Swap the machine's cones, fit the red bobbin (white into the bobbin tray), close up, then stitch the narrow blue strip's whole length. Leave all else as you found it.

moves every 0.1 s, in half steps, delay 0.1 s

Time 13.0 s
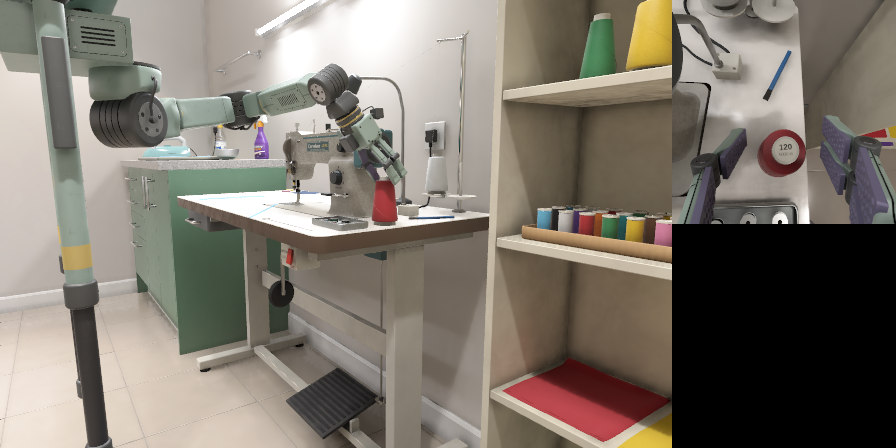C509 R531516513553581523554489416072e435473562

R551424532
R568440544
R577454551
R577462555
R575468565
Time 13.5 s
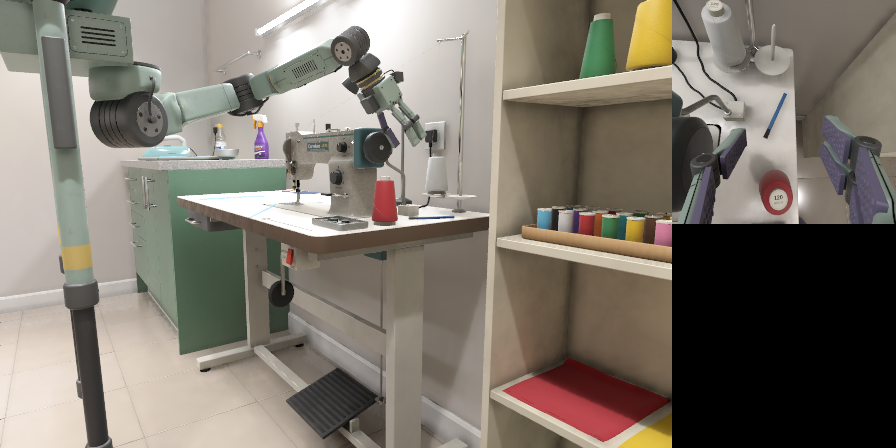C509 R546496522553582523554489416072e440465557

R561482578501502497500
R544500590501504497500
R526516598502506499500
R514526601502506499500
R509532603501506497500
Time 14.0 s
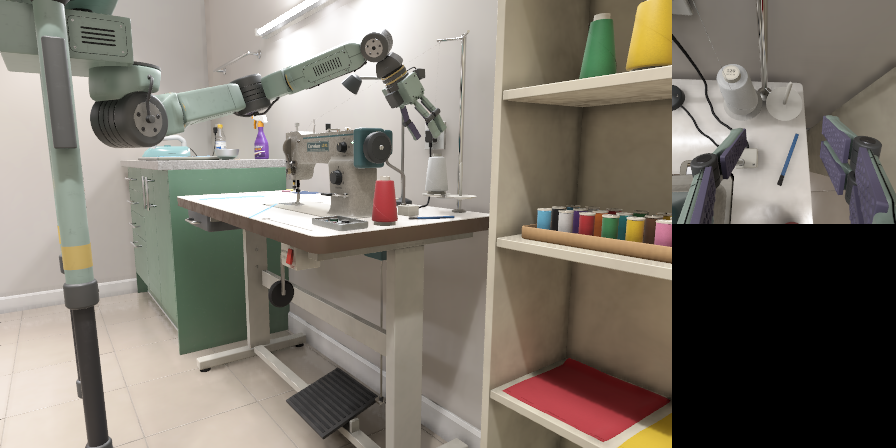C509 R560493544553582522551489415072e444467556

R511536598501508497500
R523552582
R538566560500502500500
R544570535
R541564519502500499500
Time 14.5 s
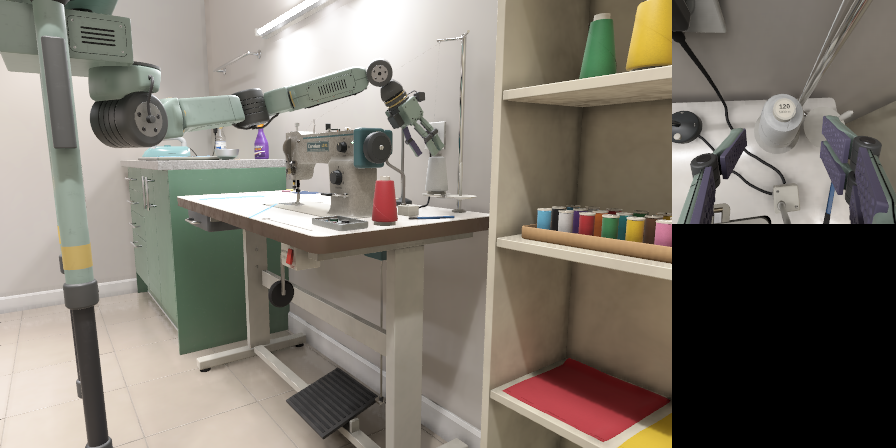C509 R566505567555582519547489412072e444476557

R535554510
R529542507
R517526503
hold
hold
